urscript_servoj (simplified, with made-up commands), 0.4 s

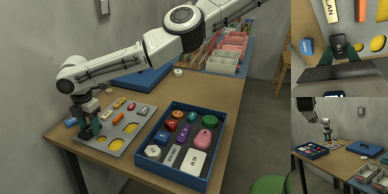R joints -55 64 73 26 -64 -74 -61, 842 381 29, 0 0 -100, -100 0 0, 46. Torso joints 533. Base. Camera 391 769 488, 42 -74 -52, -89 -46 -5
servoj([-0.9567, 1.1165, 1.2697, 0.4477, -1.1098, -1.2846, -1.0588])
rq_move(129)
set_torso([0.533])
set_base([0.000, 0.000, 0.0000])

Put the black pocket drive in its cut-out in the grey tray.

servoj([-0.9478, 1.1148, 1.2655, 0.4300, -1.1089, -1.2760, -1.0508])
rq_move(156)
